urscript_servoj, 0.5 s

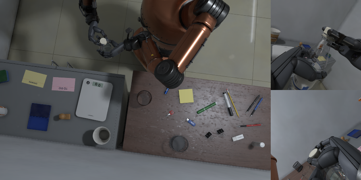R joints -8 60 -30 114 -74 -94 99, 450 -32 1085, -25 97 0, 97 25 0, 10, tips 13 23 103, 15 54 104, 5 37 55, -8 34 49. L joints 21 79 25 127 157 83 -151, 458 -56 996, 46 -86 -21, -88 -47 0, 43, tips 13 -12 104, 18 -72 107, 3 -65 106, -11 -69 103. Torso joints 237. Camera 577 363 2216, -9 -11 -99, -79 61 0
servoj([-0.1361, 1.0407, -0.5295, 1.9831, -1.2975, -1.6405, 1.7271]) # right
rq_move(224) # right
set_thumb([0.013, 0.023, 0.103]) # right
set_index([0.015, 0.054, 0.104]) # right
set_middle([0.005, 0.037, 0.055]) # right
set_ring([-0.008, 0.034, 0.049]) # right
servoj([0.3750, 1.3867, 0.4431, 2.2223, 2.7347, 1.4481, -2.6367]) # left
rq_move(118) # left
set_thumb([0.013, -0.012, 0.104]) # left
set_index([0.018, -0.072, 0.107]) # left
set_middle([0.003, -0.065, 0.106]) # left
set_ring([-0.011, -0.069, 0.103]) # left
set_torso([0.237])

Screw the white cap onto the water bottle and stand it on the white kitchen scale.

servoj([-0.1487, 0.9925, -0.4383, 2.2634, -0.8908, -1.6494, 1.4955]) # right
rq_move(255) # right
set_thumb([0.014, 0.034, 0.101]) # right
set_index([0.015, 0.043, 0.101]) # right
set_middle([0.005, 0.038, 0.052]) # right
set_ring([-0.008, 0.035, 0.047]) # right
servoj([0.3738, 1.3833, 0.4461, 2.2276, 2.7397, 1.4516, -2.6401]) # left
rq_move(164) # left
set_thumb([0.014, -0.037, 0.100]) # left
set_index([0.017, -0.065, 0.107]) # left
set_middle([0.004, -0.049, 0.101]) # left
set_ring([-0.011, -0.065, 0.102]) # left
set_torso([0.236])
